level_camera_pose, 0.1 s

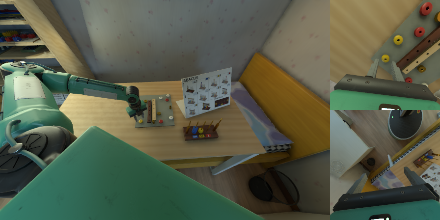R 518 195 22, 0 100 0, -89 0 45, 110. L -169 599 417, 0 100 0, 81 0 59, 37. Base. Head 27 51. Camera 659, 0 78 63, 100 0 0
R629549255500600500411500545110 L458650354500600500581500559037 B500500500 E500500

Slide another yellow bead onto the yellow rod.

E499500
